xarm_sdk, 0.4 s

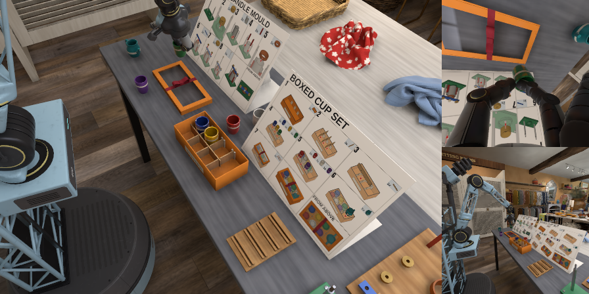R 615 280 146, 19 30 -93, -38 90 22, 0, tips 0 -11 175, 30 126 155, 0 11 177, -30 126 155. Base. Camera 415 -714 863, 20 57 -80, 94 -33 0
arm.set_servo_cartesian([615.3, 280.0, 146.0, 166.9, 16.5, -160.9])
arm.set_gripper_position(0)
arm.move_thumb(0.0, -10.8, 175.2)
arm.move_index(30.3, 126.4, 155.3)
arm.move_middle(0.0, 10.6, 177.2)
arm.move_ring(-30.3, 126.3, 155.5)
base.move(0.0, 0.0, 0.0)

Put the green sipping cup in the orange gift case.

arm.set_servo_cartesian([622.9, 165.1, 184.6, 168.0, 18.6, -161.6])
arm.move_thumb(0.0, -2.2, 171.8)
arm.move_index(30.3, 126.5, 155.5)
arm.move_middle(0.0, -4.4, 170.2)
arm.move_ring(-30.3, 125.5, 156.1)
